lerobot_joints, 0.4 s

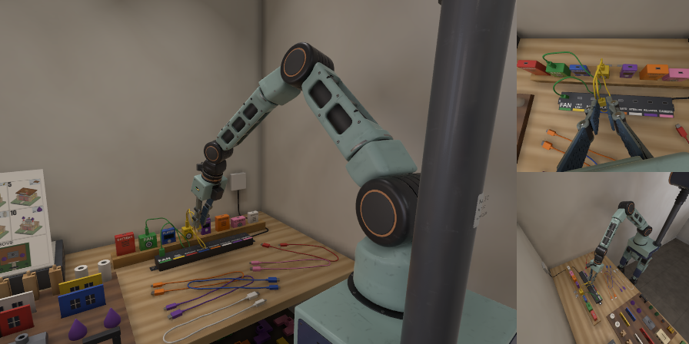R joints 13 44 23 92 -32 24 13, 689 45 137, 42 6 -91, 23 -97 5, 16. Torso joints 434. Camera -192 448 518, 78 -58 -22, -59 -80 0
{"j1.pos": 13.1, "j2.pos": 43.8, "j3.pos": 23.1, "j4.pos": 91.7, "j5.pos": -31.8, "j6.pos": 24.4, "j7.pos": 12.9, "grip.pos": 12, "t1.pos": 434.1}

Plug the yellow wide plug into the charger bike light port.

{"j1.pos": -18.4, "j2.pos": 43.4, "j3.pos": -9.3, "j4.pos": 98.5, "j5.pos": -38.9, "j6.pos": 2.3, "j7.pos": 48.1, "grip.pos": 0, "t1.pos": 434.0}
